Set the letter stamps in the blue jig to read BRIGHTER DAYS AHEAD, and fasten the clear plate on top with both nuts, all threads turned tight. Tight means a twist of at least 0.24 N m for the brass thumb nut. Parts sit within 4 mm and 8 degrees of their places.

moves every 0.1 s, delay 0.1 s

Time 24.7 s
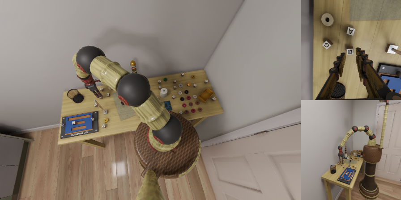C565 R387745381501600499540499408029e443598338

Re501514499
hold
hold
R500505501
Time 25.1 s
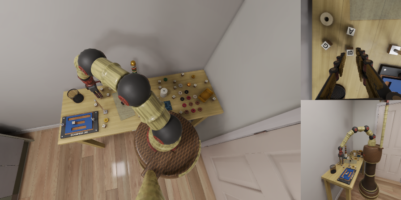C565 R387747381501600499540499408029e444600338

R500510502
R500514501
R500512501
R502511499
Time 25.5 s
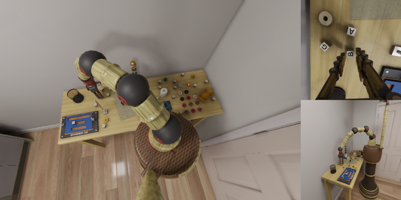C565 R387751382501600500540499408029e443603338

R502507499
R502502500
hold
R502499500500500500485
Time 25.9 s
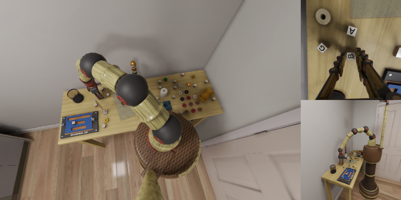C565 R387755382500600500540499408029e442606339

hold
hold
hold
hold
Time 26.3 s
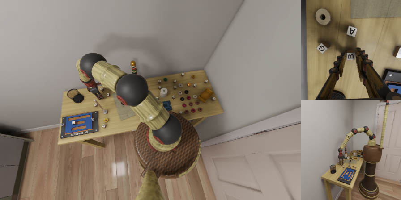C565 R387755382501600500540499408024e442606339

hold
hold
hold
hold
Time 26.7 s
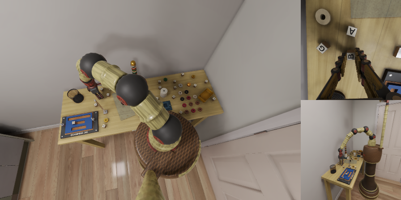C565 R387755382501600500540499408022e442606339

hold
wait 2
R501490500
R500481499
R494467493
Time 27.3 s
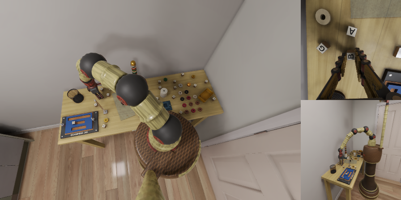C565 R387753381500600500540500408021e443604338

R487459485
R477457477500501500500
R470462470499502500500
R465471465499504500500
